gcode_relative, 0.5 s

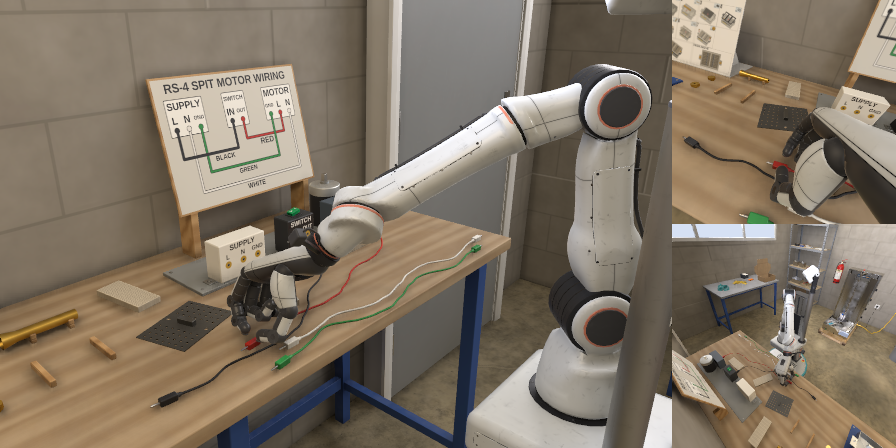R 485 406 862, -2 42 -91, 100 4 0, 8, tips 24 46 155, 25 88 157, 9 61 105, -14 57 94, -30 55 84. Base. Camera -216 930 1407, 64 -68 -36, -73 -68 -1

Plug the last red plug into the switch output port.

G91 G1 X-2.1 Y0.9 Z-9.9 A0.0 B0.0 C0.0 S3.6
M100 (thumb) 0.3 3.5 -0.4
M100 (index) 0.1 -3.9 0.0
